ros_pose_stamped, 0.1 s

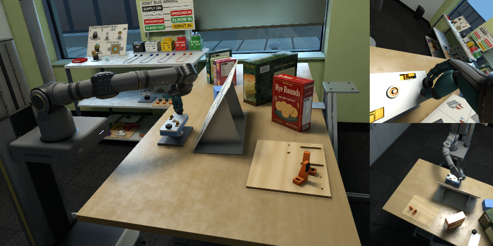R 487 266 96, 0 0 -100, -64 77 0, 31, tips 13 17 104, 19 61 105, 5 61 105. Base. Camera 892 -880 586, -29 86 -41, 96 28 -9
pose: {position: {x: 0.4866, y: 0.2658, z: 0.0960}, orientation: {x: -0.339, y: 0.941, z: 0.000, w: 0.000}}
gripper: {position: 0.0312}
thumb: {thumb_x: 0.0129, thumb_y: 0.0172, thumb_z: 0.1044}
index: {index_x: 0.0195, index_y: 0.0610, index_z: 0.1055}
middle: {middle_x: 0.0053, middle_y: 0.0612, middle_z: 0.1049}
base: {forward: 0.0000, left: 0.0000, turn_left: 0.000}

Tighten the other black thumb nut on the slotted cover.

pose: {position: {x: 0.4867, y: 0.2664, z: 0.0953}, orientation: {x: -0.331, y: 0.944, z: 0.000, w: 0.000}}
gripper: {position: 0.0236}
thumb: {thumb_x: 0.0129, thumb_y: 0.0222, thumb_z: 0.1044}
index: {index_x: 0.0205, index_y: 0.0560, index_z: 0.1055}
middle: {middle_x: 0.0053, middle_y: 0.0572, middle_z: 0.1049}
base: {forward: -0.0002, left: 0.0001, turn_left: 0.000}
